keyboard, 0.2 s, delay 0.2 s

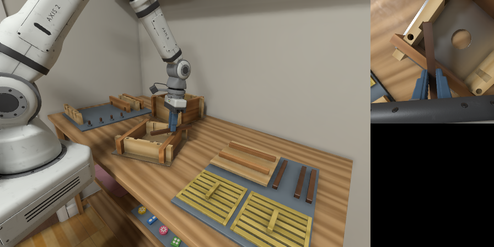R -45 306 673, -10 99 -12, -43 6 90, 13. Base. Camera 413, 1 39 92, 100 -2 0

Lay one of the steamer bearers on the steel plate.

> a33 f3 w15 q14 x13
